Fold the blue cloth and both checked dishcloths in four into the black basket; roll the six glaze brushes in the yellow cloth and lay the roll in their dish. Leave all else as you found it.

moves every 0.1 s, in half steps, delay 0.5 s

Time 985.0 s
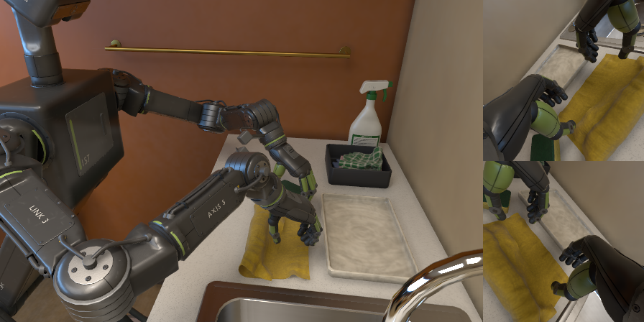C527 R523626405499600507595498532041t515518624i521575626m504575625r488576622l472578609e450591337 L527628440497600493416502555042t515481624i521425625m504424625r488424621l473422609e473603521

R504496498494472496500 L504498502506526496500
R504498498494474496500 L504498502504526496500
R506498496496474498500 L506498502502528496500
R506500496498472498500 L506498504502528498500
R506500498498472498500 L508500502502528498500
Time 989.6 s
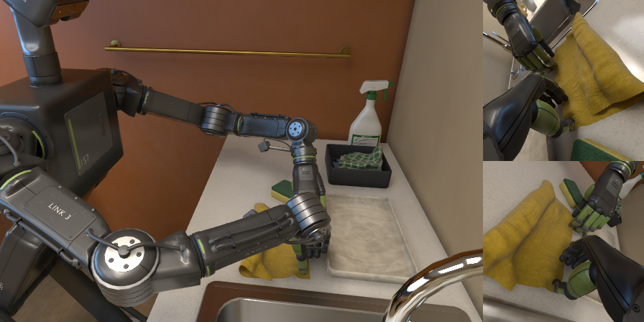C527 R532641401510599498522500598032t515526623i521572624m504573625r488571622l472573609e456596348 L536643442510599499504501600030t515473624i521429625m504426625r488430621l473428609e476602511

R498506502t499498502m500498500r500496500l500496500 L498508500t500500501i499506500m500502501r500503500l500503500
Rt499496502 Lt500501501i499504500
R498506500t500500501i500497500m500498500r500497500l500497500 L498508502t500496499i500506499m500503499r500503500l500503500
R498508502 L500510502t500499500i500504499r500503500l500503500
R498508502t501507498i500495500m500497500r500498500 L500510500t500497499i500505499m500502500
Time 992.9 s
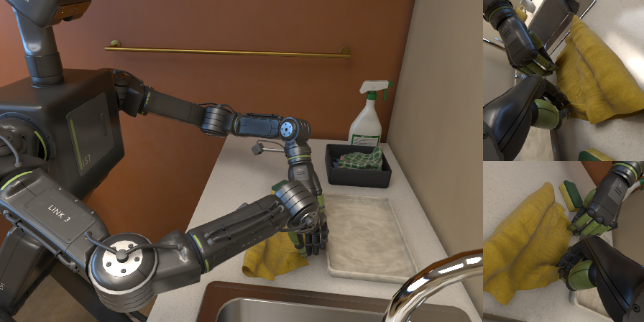C527 R531638406520598494522501598000t514546621i521556624m504553623r488552622l472554609e455596345 L535640439521598500505499600000t517457622i521442626m504442624r488446621l473444609e475603513

R478482504496500482500m500499500r500499500l500499500 L476484502498500482500i499515494
R476484504496500482500t502504499i499494498m500498500 L476484504500500480500
R476488504496500482500r500499500l500499500 L476486504500500480500
R474490504496500482500t503505498m500498499r500499500 L474490504498500482500
R474490502496500482500r500499500l501499500 L474490504498500482500
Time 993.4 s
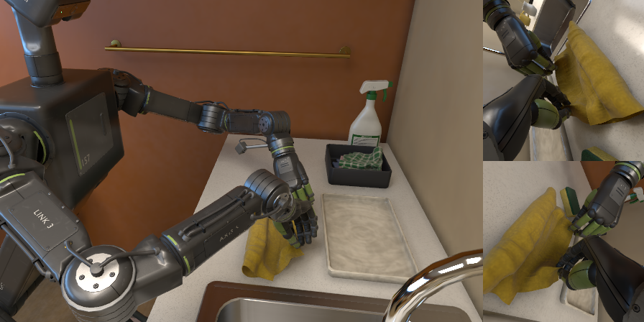C527 R527632406537592491521501598000t514545622i521556625m504554624r488552622l472553609e449596338 L530634439538592499505499600000t517457623i521442626m503443624r488448621l473446609e472604522

R472490504496500482500 L472492504500500482500
R470492504496500482500 L470494502500500480500
R470494504496500482500 L470494504498500480500
R476496502496500486500e486504490 L476494504498500486500
R488496502e494500494 L486496502500500494500
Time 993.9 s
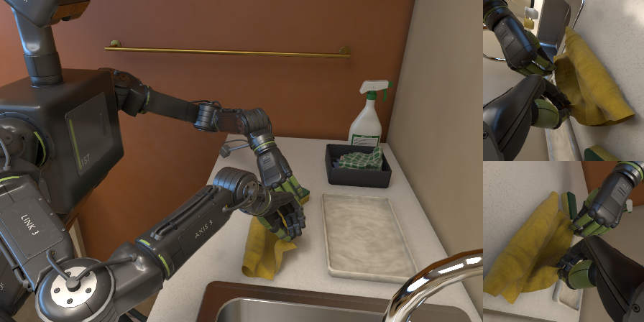C527 R521629407553584488521501598000t513545622i521556626m504553625r488550622l472552609e444596332 L525630440554584498504500600000t517457623i522442626m504443625r488448621l473446609e468606528

R498498500500500498500e500498500 L496498500
hold
R498498500
hold
hold
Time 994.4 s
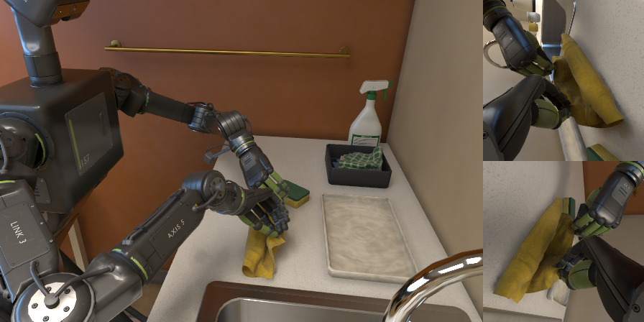C527 R514627408566574485521501598000t513545622i521556625m504553624r488550622l473551609e439599328 L518628441568574497504500600000t517457623i522442626m504443625r488448621l473446609e463609534

R496496500
hold
R496498500
hold
hold
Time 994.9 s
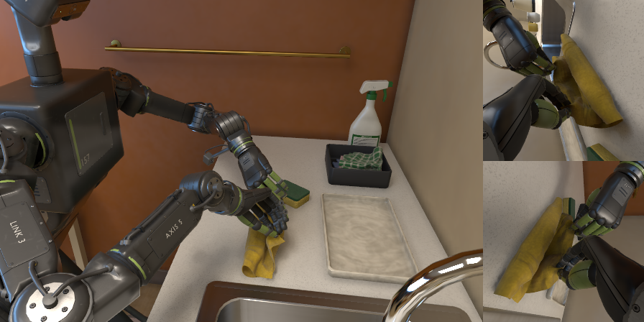C527 R514627408566574485521500598000t513545622i521556625m504553624r488550622l473551609e439598328 L518628441568573497504499600000t517457623i522442626m504443625r488448621l473446609e463609534

R490496502498500492500 L490494502500500492500
R482492504496500486500 L482490504500500484500
R480492504496502484500 L476492506498500482500
R480494504496502482500 L476494504498500482500
R478496504496500482500 L478496504498500484500
R480498504498500484500 L478498502498500484500
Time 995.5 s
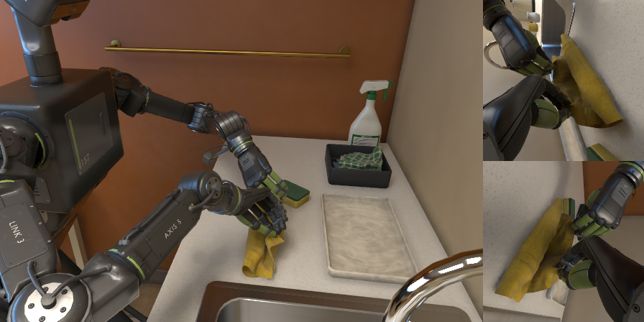C527 R514626408567573485521501598000t513545622i521556625m504553624r488550622l473551609e438598328 L518628441568573497504499600000t517457623i522442626m504443625r488448621l473446609e463609534

R480502502498500486500 L478502502500500484500
R478506502496500486500 L478506504500500486500
R476508504496500486500 L478508504500500486500
R478508504496500486500 L478508504500500488500
R486504502 L486504502500500492500
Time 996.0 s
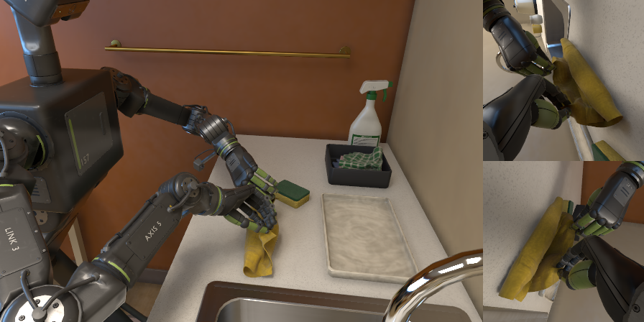C527 R509625409577561482522500598000t513545622i521556626m504553624r488550622l473551609e435602327 L512626442579561496504500600000t517457623i522442626m504443625r488448621l473446609e458613537

hold
R498498500
hold
L498498500
hold
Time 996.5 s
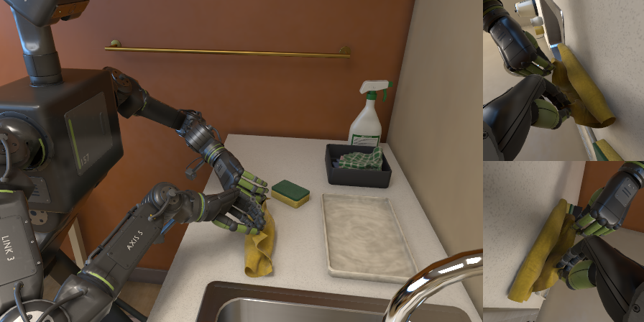C527 R504627410584550481522500598000t513545622i521556626m504553624r488550622l473551609e429608326 L507628442586550496505500600000t517457623i522442626m504443625r488448621l473446609e452618539

R498498500
hold
hold
R492502502500500496500 L492502500498500498500
R484504502500500494500 L486504502498500496500
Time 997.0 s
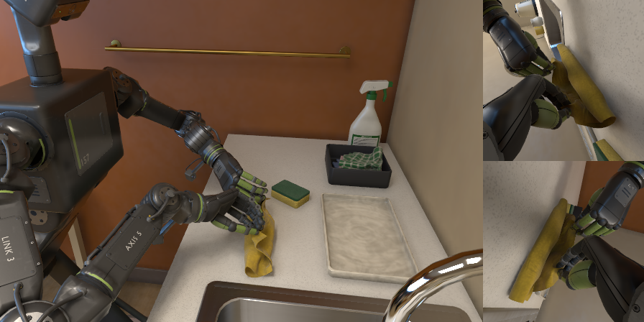C527 R504627410584550481522500598000t513545622i521556626m504553624r488550622l473551609e429609326 L507628442587550496505500600000t517457623i522442626m504443625r488448621l473446609e451618539

R478504502500500494500 L482504502500500494500
R480504502498500494500 L484506502500498494500
R482506502498500494500 L486508500498498494500
R484510502500500496500 L486508500
R484510502500500496500 L486508502500500496500
R484510504498500496500 L488508502
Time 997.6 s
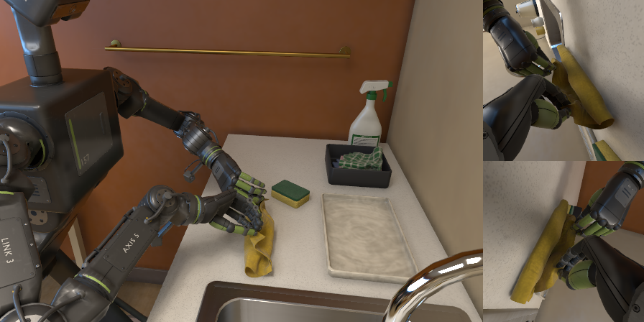C527 R502627410585548481522500598000t513545622i521556626m504553624r488550622l473551609e427610326 L506629442587549496505500600000t517457623i522442626m504443625r488448621l473446609e450619540

R484510504498500496500 L488508502500500496500
R486512502 L490508502500500496500
R490508500500500498500
L496500500
L498498500
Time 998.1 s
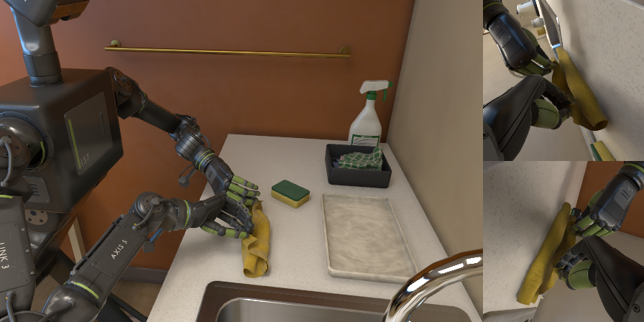C527 R498630410588544481522499598000t513545622i521556626m504553624r488550622l473551609e423614326 L502631443590544496504501600000t517457623i522442626m504443625r488448621l473446609e446623540

hold
hold
hold
R492498502
R488498502
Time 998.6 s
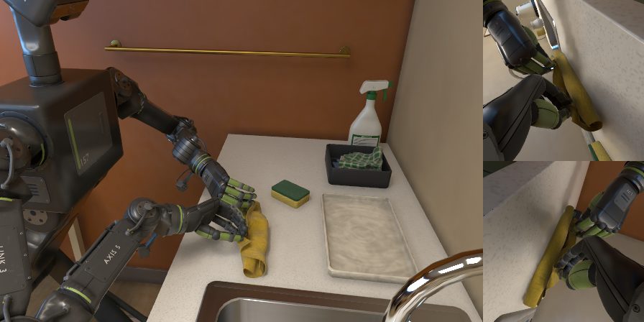C527 R495632411589542480522500598000t513545622i521556626m504553624r488550622l473551609e421616326 L501633443590542496504500600000t517457623i522442626m504443625r488448621l473446609e443624541

R486498502t502500500i500497499m500502500r500503500l499504501
R484498502t502491502i500504500m500508501r499511500l498509501
R484496502t502485502i500508500m500509501r500514500l500514500
R486494502500500502500t501489502i500505500m500506501r500508500l500507499
R488494502t500483500i500514500m500514500r500512500l501514500
R488494502500500504500t500486500i500513500m500514500r500510500l501512500
R490492500500500506500r500510500l500511500
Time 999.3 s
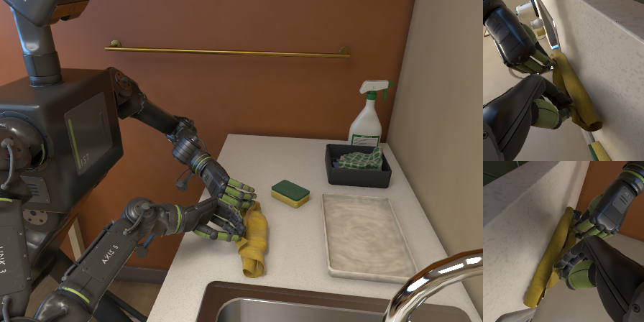C527 R494632411589542480522500598000t513545622i521556626m504553624r488550622l473552609e420616326 L501633443590543496504500600000t517457623i522442626m504443625r488448621l473446609e443624541

R490488498502500504500r500507500l500506499
R490488498502500504500l500503500
R490488496500500506500
R492486494500500506500
R494484496502500506500
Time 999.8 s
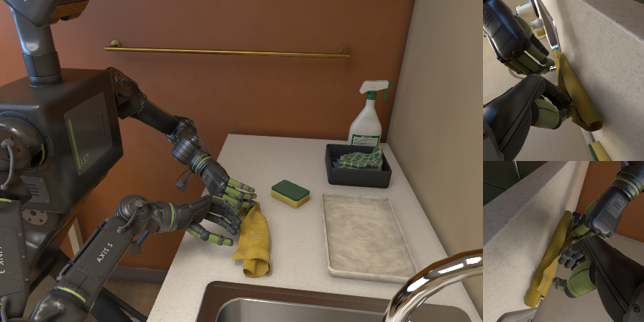C527 R490631411588544480522500598032t515523624i521571625m504571625r487569622l472572610e420616326 L501633443590543496504500600000t517457623i522442626m504443625r488448621l473446609e443624541

R496490498
hold
R498498500
hold
R498496500500500502500t500495500i500506500m500505500r500505500l500505500
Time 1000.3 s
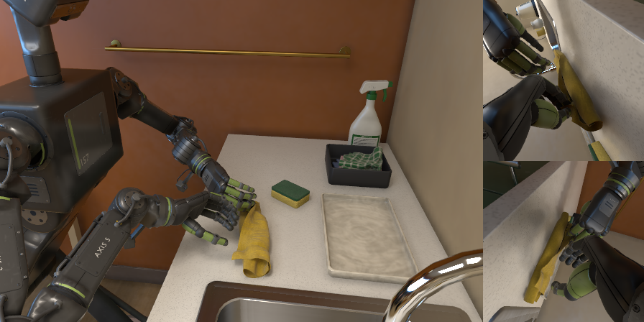C527 R488629410585548481522500598041t515519624i521575625m504575625r487576622l472578609e421613324 L501633443590543496504500600000t517457623i522442626m504443625r488448621l473446609e443624541

R498490498502506506500 L494500502
R500484498504514512500t500495500m500504500l500504500e530494510 L490502502500502498500m500505498
R500482498504516516500t500493500i500506500m500506500r500506500l500506500 L490502502t500490496i499510496m500502499r500497500l499497500
R500482498504516516500 L490500502t499504500i499501498m500497500r500491500l499491500
R500482498506518514500i500504500m500504500 L488498502t499513501i499494499m500493500r500489500l498489500
R502482496506518514500 L488498502t499515502i500493500m500493501r500491500l500490500
